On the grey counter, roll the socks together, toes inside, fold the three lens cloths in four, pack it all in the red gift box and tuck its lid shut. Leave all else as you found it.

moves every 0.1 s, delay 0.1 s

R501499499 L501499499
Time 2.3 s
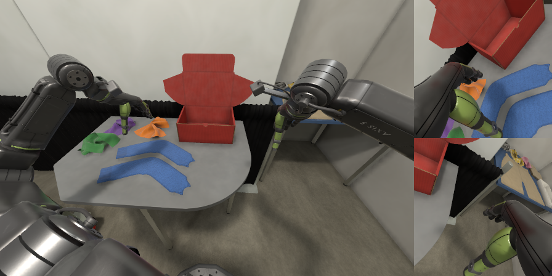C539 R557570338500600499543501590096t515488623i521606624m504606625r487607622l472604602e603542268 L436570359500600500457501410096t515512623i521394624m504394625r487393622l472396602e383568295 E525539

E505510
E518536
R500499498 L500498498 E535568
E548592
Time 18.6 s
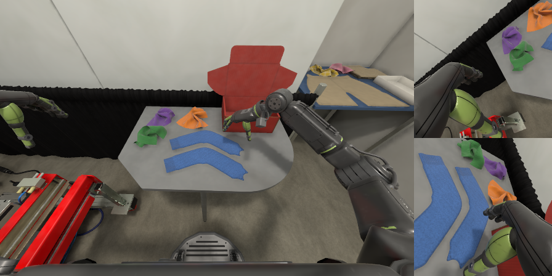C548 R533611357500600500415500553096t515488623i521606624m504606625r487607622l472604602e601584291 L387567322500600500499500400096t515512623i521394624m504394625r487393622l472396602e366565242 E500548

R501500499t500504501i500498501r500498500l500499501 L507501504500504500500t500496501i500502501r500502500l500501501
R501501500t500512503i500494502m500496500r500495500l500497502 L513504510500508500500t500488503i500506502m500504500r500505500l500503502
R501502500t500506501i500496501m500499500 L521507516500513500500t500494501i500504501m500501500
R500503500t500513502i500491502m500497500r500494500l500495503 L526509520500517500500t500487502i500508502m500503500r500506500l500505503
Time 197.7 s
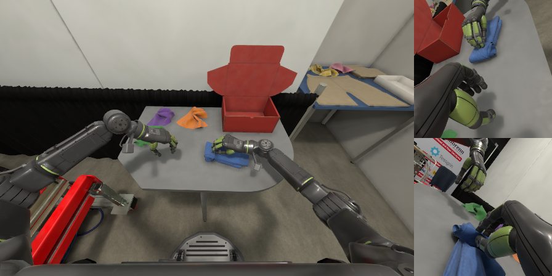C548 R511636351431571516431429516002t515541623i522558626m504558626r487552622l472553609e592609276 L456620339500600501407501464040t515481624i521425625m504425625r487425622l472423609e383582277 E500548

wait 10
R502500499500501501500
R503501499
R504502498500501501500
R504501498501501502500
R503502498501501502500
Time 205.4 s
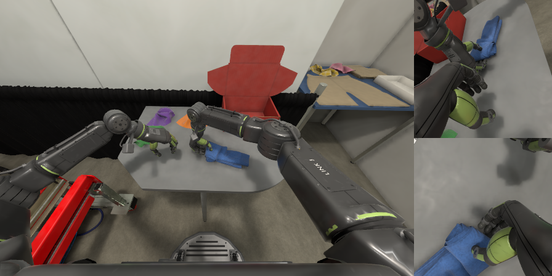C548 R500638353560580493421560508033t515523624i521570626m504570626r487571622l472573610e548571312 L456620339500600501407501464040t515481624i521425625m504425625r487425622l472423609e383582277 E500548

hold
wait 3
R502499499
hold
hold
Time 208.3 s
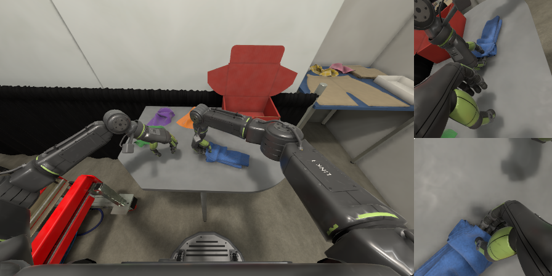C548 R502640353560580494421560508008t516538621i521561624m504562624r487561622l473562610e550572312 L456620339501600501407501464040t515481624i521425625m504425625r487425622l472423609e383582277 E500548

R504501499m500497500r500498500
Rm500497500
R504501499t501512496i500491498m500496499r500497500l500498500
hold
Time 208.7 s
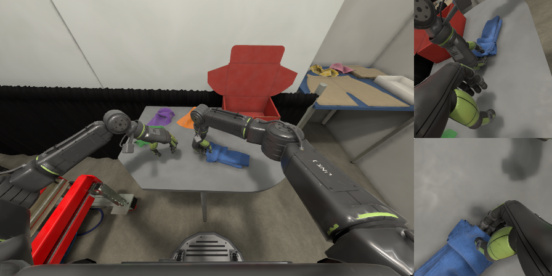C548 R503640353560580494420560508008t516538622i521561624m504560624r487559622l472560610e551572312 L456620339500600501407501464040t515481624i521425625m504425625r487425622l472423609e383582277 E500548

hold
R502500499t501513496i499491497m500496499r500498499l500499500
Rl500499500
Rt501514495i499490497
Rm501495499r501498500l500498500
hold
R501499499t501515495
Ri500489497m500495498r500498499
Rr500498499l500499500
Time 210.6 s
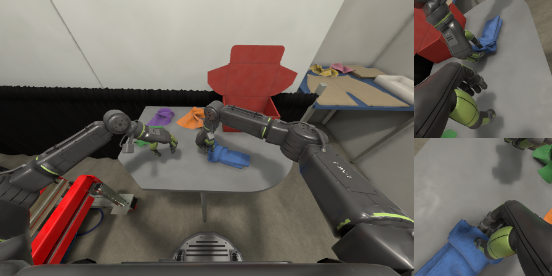C548 R505635352540592495409540511006t516537623i521559626m504558625r487554622l472555610e567574310 L456620339500600501407501464040t515481624i521425625m504425625r487425622l472423609e383582277 E500548

R509489497502502514500
R510490497502501514500t501518493i499487495
R511491497502501514500r500498500
R511492498502502514500m500493497e527506486
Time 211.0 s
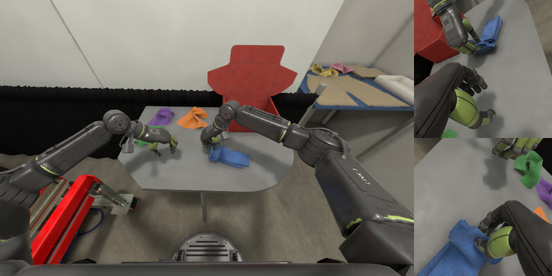C548 R508630352517598498403518514006t516538623i521560626m505558626r487553622l472554610e583577305 L456620339501600501407501464040t515481624i521425625m504425625r487425622l472423609e383582277 E500548

R511494497501502514500
R511496497502502514500
R511497496502502514500
R512497496502502514500
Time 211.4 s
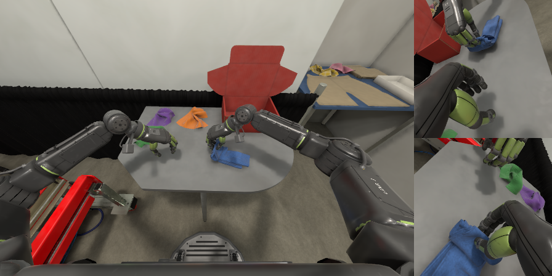C548 R511629351499600500401499517006t516538623i520560626m504558626r487553622l472554610e591580300 L456620339500600501407501464040t515481624i521425625m504425625r487425622l472423609e383582277 E500548

R512497496502502514500
R513498496503503514500
R513498496503503514500
R513499496503502514500
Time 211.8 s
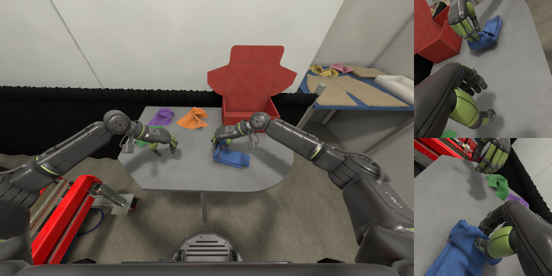C548 R516627350476597505405476521006t516538623i520559626m504558626r487553622l472554610e601587289 L456620339500600500407501464040t515481624i521425625m504425625r487425622l472423609e383582277 E500548

R512500496503502514500
R513502496503503515500
R513504496503503515500
R514506495504503514500
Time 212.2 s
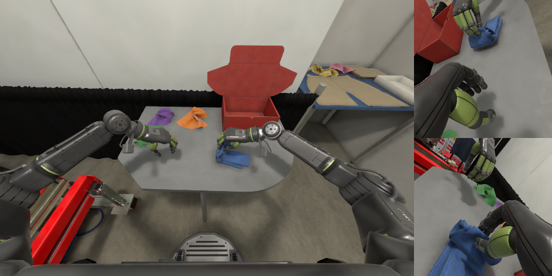C548 R520628349456589511413455522006t516538623i520559626m504558626r487553622l472554610e606594278 L456620339500600501407501464040t515481624i521425625m504425625r487425622l472423609e383582277 E500548

R513507495504503514500
R513508496503502513500
R512508496503501511500
R510508496503501509500e497512488
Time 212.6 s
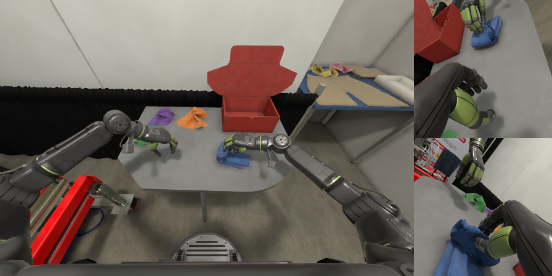C548 R525630347442580517424440523006t516538623i520559626m504558626r487553622l472554610e606601271 L456620339500600501407501464040t515481624i521425625m504425625r487425622l472423609e383582277 E500548

R509509497502501507500
R509510497502501506500
R507509497502500505500
R505507498501500504500
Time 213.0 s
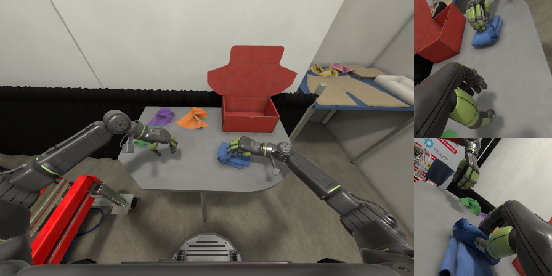C548 R529635346433571521432430521006t516538623i520559626m504558626r487553622l472554610e604606265 L456620339500600501407501464040t515481624i521425625m504425625r487425622l472423609e383582277 E500548

R503503499
R501501498
hold
hold
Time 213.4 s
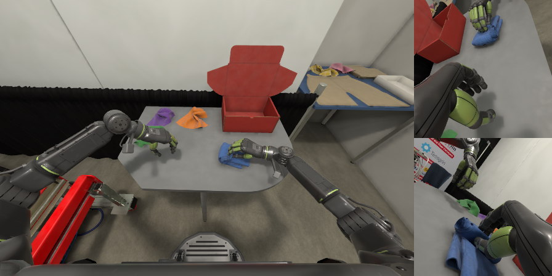C548 R530636346431569521434428521006t516538623i520559626m504558626r487553622l472554610e603607265 L456620339500600501407501464040t515481624i521425625m504425625r487425622l472423609e383582277 E500548

hold
hold
hold
R499499500
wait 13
R502500499
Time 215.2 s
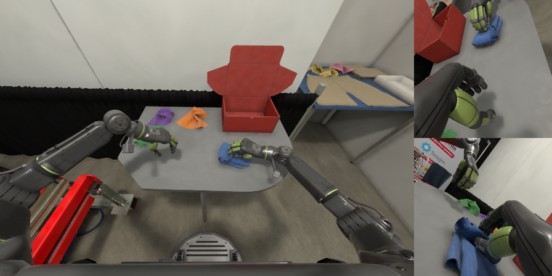C548 R530636346431569521434428521006t516538623i520559626m504558626r487553622l472554610e603607265 L456620339500600501407501464040t515481624i521425625m504425625r487425622l472423609e383582277 E500548

R503501498
R504501498
R504501498
R505501498501500501500
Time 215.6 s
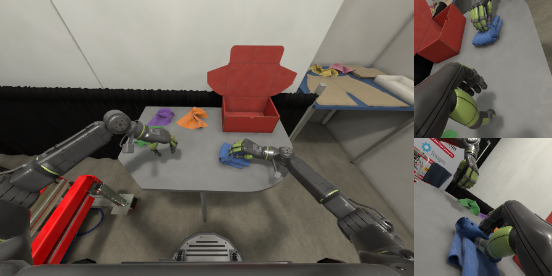C548 R531637346431569521434428521006t516538623i520559626m504558626r487553622l472554610e603607264 L456620339500600501407501464040t515481624i521425625m504425625r487425622l472423609e383582277 E500548

R505501497
R504501497
hold
R501500499
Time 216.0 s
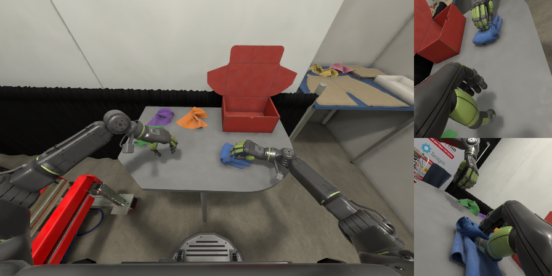C548 R533637345430568522435427520006t516538623i520559626m504558626r487553622l472554610e603608264 L456620339500600501407501464040t515481624i521425625m504425625r487425622l472423609e383582277 E500548

hold
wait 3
R500499499499500498500
R501498499498500496500t501517494i500487496
R501497499498500494500t501513496i500490497m500495498r501501499l500501500
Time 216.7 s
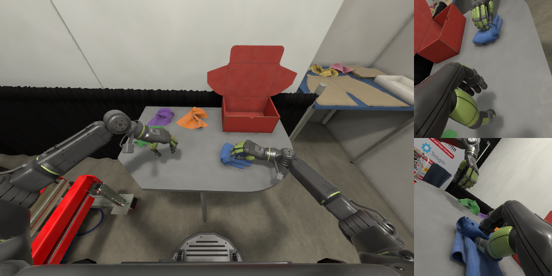C548 R533638345431569521434428520006t516538623i520559626m504558626r487553622l472554610e603607264 L456620339500600501407501464040t515481624i521425625m504425625r487425622l472423609e383582277 E500548

R501497499498500492500t500503499i500496499m500500499r500505499l500506500
R501497500497500491500t499496500i500500499m500502499r500508499l500505499
R501497499497500491500t499493500i500503499m500505499r500510500l500509500
R501496499497500491500t499493500i500504499m500505499r500507500l500507500
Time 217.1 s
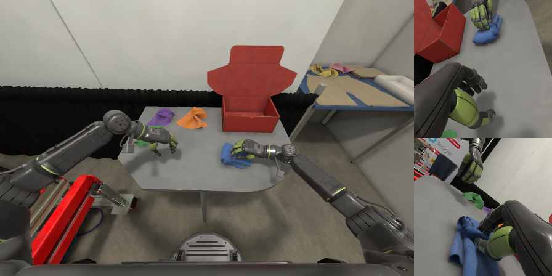C548 R533637345439577519426437523008t516536624i521559626m504559626r487557621l472558609e607603265 L456620339500600501407501464040t515481624i521425625m504425625r487425622l472423609e383582277 E500548

R501497499497500491500t499493501i500506500m500506500r500505500l500507500
R502497499498500491500t500497500m500503500e508484509
R501496499498500490500t500498500m500503500r500503500l501504500
R502496499497500490500m500501500
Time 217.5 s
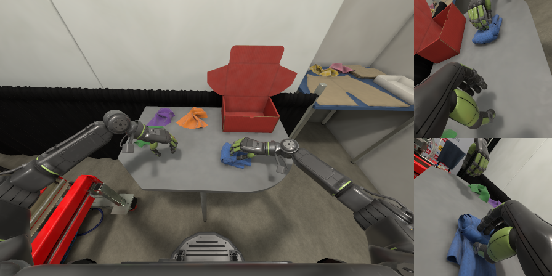C548 R534637345450585515418448526022t514528624i521565625m504565625r487564621l472566609e610597268 L456620339500600501407501464040t515481624i521425625m504425625r487425622l472423609e383582277 E500548

R501497499497500491500t500497500i500502500m500502500r500504500l500504500
R502497499497500491500
R501496499497500491500t500496500i500503500m500503500r500503500l500503500
R501496499498500491500l500502500
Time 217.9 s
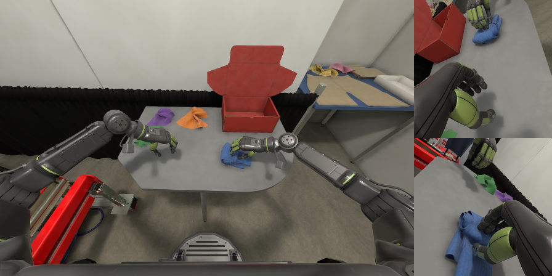C548 R536636344463592511412461528026t515526624i521567625m504567625r487568621l472570609e612591272 L456620339500600501407501464040t515481624i521425625m504425625r487425622l472423609e383582277 E500548

R501496498498500492500t500497500i500503500m500503500r500502500l500503500
R501496498498500492500l500502500
R500495499498500492500i500502500m500502500r500503500l500502500
R500495499498500493500t501499500
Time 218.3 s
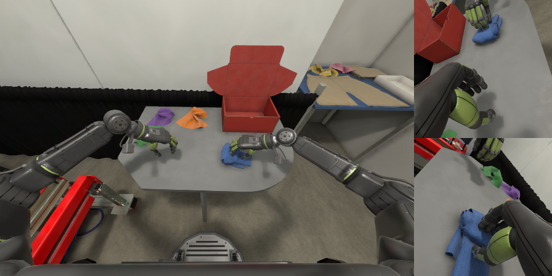C548 R536635344475597507408474529032t514523624i521571625m504570625r487570621l472573609e613587275 L456620339500600501407501464040t515481624i521425625m504425625r487425622l472423609e383582277 E500548

R500495499498500494500t501498500i500502500m500502500r500502500l500502500
R500494499498500494500
R500494499498500494500t500498500m500502500r500501500l500502500
R500495499499500495500
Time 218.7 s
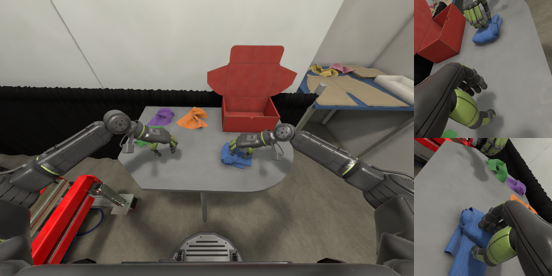C548 R537633344485599504406484530036t515522624i521573625m504572625r487573621l472575609e612584278 L456620339500600501407501464040t515481624i521425625m504425625r487425622l472423609e383582277 E500548

R500496499
R500498499500500499500
hold
hold
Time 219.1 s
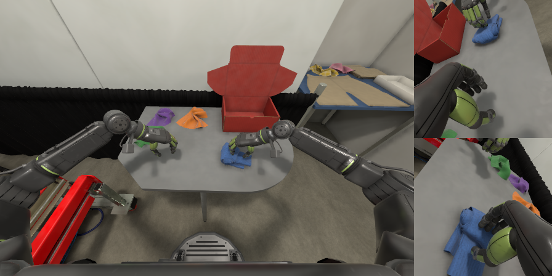C548 R537632344489599503405489530038t515521624i521573625m504573625r487573621l472576609e612583279 L456620339500600501407501464040t515481624i521425625m504425625r487425622l472423609e383582277 E500548

hold
hold
R499495500499500498500
R497492501499499495500
R495489501498499493500
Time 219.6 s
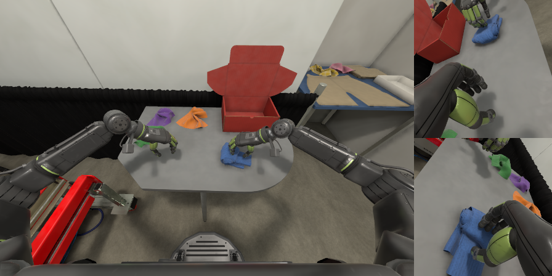C548 R537631344493600502405493530038t515521624i521573625m504573625r487573621l472576609e611582281 L456620339500600501407501464040t515481624i521425625m504425625r487425622l472423609e383582277 E500548

R494487501498499492500
R494486501498500491500
R494486501497500491500
R494486501497499491500
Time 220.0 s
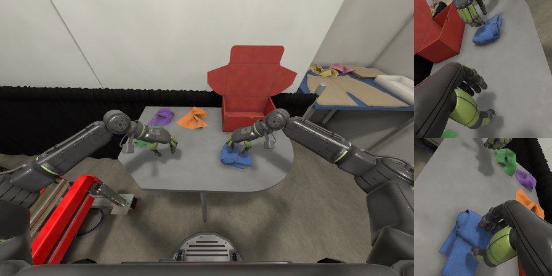C548 R535626345504600499404504529038t515521624i521573625m504574625r487573621l472576609e609579286 L456620339500600501407501464040t515481624i521425625m504425625r487425622l472423609e383582277 E500548

R495487501498499491500
R496489500498499493500
R497492500499500495500
hold
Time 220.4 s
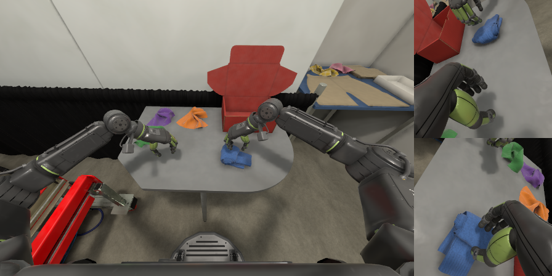C548 R533621345516599495405517528038t515521624i521573625m504574625r487574621l472576609e603575293 L456620339500600501407501464040t515481624i521425625m504425625r487425622l472423609e383582277 E500548

R500498499500500499500
hold
hold
R493499500499499498500i500501500r500501500
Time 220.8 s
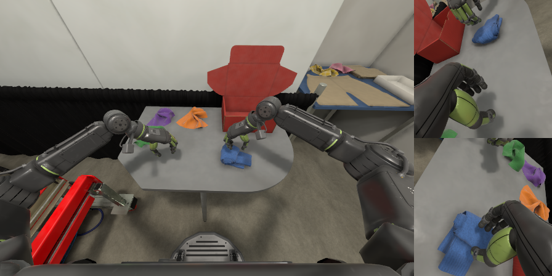C548 R533621345517598495406518528038t515521624i521573625m504574625r487574621l472576609e603575293 L456620339500600501407501464040t515481624i521425625m504425625r487425622l472423609e383582277 E500548

R486499500498498495500t500499500m500501500l500501500
R480499501498498491500e476492520
R478500502498498489500t500498500i500501500r500501500l500502500
R478499502497498488500i500501500m500501500
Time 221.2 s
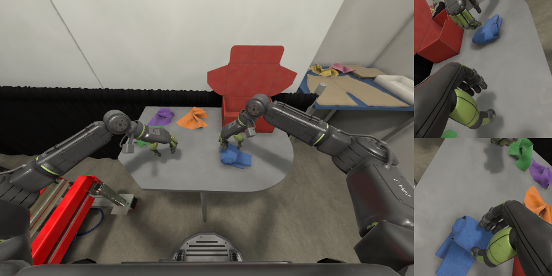C548 R527621346527596493407528525039t515520624i521574625m504574625r487574621l472576609e597573298 L456620339500600501407501464040t515481624i521425625m504425625r487425622l472423609e383582277 E500548

R481500502497498488500i500501500r500501500
R485502502498498488500i500501500
R488505501498498488500
R490511501497499488500
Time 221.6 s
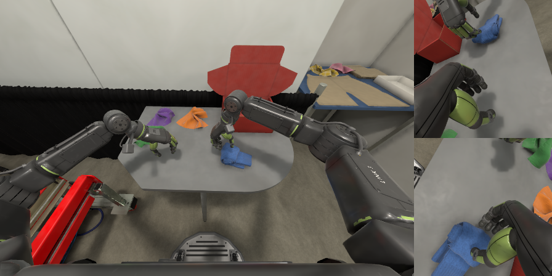C548 R520622347544589490413545520042t515519624i521575625m504575625r487575621l472578609e583570307 L456620339500600501407501464040t515481624i521425625m504425625r487425622l472423609e383582277 E500548

R491518501497499488500
R494521500498499490500
R497521500499499494500
R502520499
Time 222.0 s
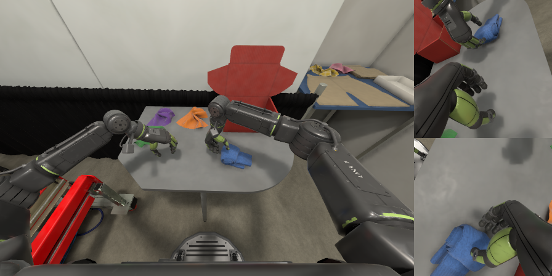C548 R517630348558580487421560517042t515519624i521575625m504575625r487575621l472578609e570572310 L456620339500600501407501464040t515481624i521425625m504425625r487425622l472423609e383582277 E500548

R505518498
R506513498501500500500
R505509498
hold
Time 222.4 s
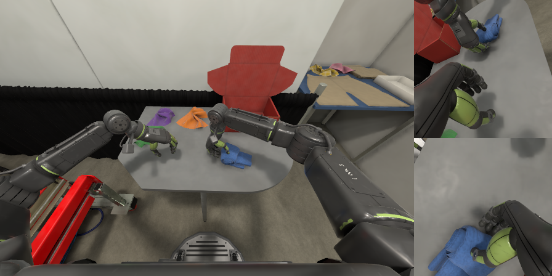C548 R519637348559580487422560517042t515519624i521575625m504575625r487575621l472578609e570575309 L456620339500600501407501464040t515481624i521425625m504425625r487425622l472423609e383582277 E500548

hold
R501499499
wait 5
R502499499
hold
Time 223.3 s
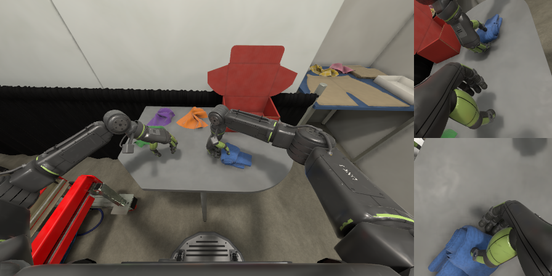C548 R519637347559580487422560517042t515519624i521575625m504575625r487575621l472578609e571575309 L456620339500600501407501464040t515481624i521425625m504425625r487425622l472423609e383582277 E500548

hold
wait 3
R501500499
hold
R502500498
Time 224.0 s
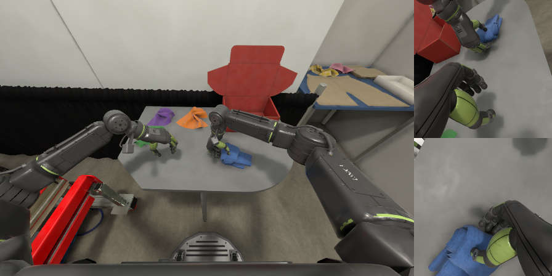C548 R520638347559580487422560517042t515519624i521575625m504575625r487575621l472578609e571575309 L456620339500600501407501464040t515481624i521425625m504425625r487425622l472423609e383582277 E500548

R502500498
R502500499
R501500499
R501500499
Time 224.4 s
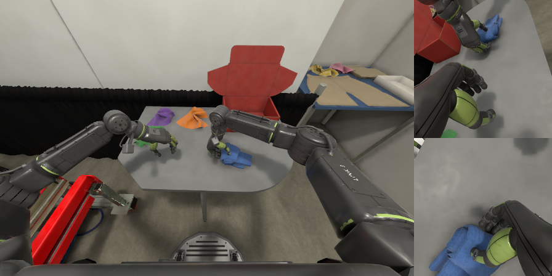C548 R520638347559580487422560517042t515519624i521575625m504575625r487575621l472578609e571575309 L456620339500600501407501464040t515481624i521425625m504425625r487425622l472423609e383582277 E500548

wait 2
Ri500499500r500497500l500496500
R502500499t500505500i500497500m500499500r500494500l500494500
R503501499t500504500i500495500m500496500r500496500l500496500
R504501498t500504500m500495500
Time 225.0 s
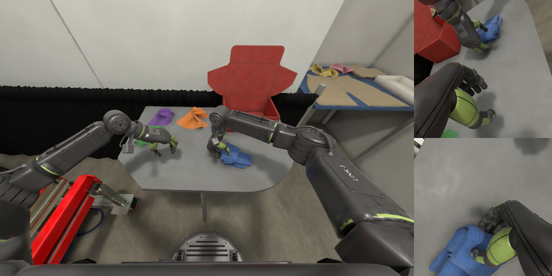C548 R520638347559580487422560517039t515521624i521574625m504575625r487572621l472573609e572576309 L456620339500600501407501464040t515481624i521425625m504425625r487425622l472423609e383582277 E500548

R503501498t500503500m500499500r500497500l500497500
R503501499t501511498i500494499m500498500r500496500l500496500
R504501499t501519496i500490498m500496499r500496500l500496500
R504502499t501519495i500490497m500495499r500497500l501497500
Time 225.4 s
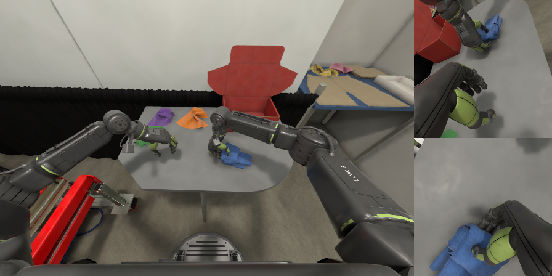C548 R521639347558580487422560517030t515525624i521570625m504571625r487569621l472571609e572576309 L456620339500600501407501464040t515481624i521425625m504425625r487425622l472423609e383582277 E500548

R503501499t501514496i500492498m500495499r500496500l501496500
R503500499t501510497i500493498m500496499r500496500l500496500
R503500498r500496500l500496500
R503500498m500497500
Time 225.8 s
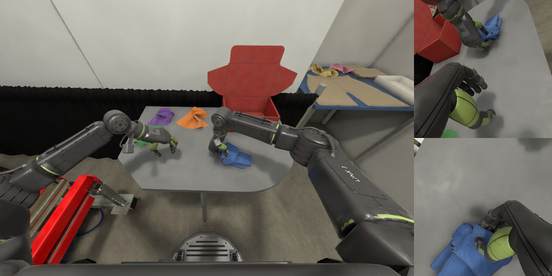C548 R522639347558580487422560517011t516538621i521562624m504565624r487564621l473566609e573576308 L456620339500600501407501464040t515481624i521425625m504425625r487425622l472423609e383582277 E500548

R503501499t501509497i499493499m500497500r500497500l500498500
Rt501510497m500497500l500498500
R503500499m500497500
R503500499t501511496i500492498m500497499r501498500l500498500
